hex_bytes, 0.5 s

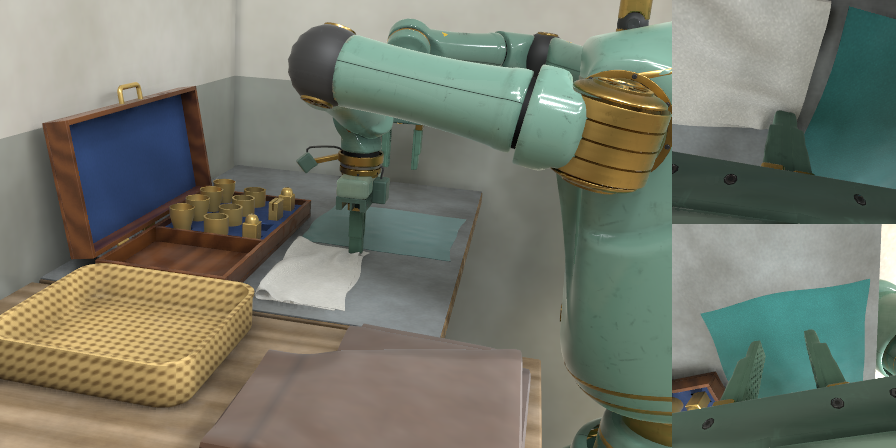R 135 308 1409, 1 100 -1, 97 -1 -24, 42. L 52 397 1178, 1 100 2, 24 -2 97, 0. Base. Camera 411, 2 29 96, 100 -5 0

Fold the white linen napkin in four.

8008008008008008009E98207D76D88047FE81EDD1800800800
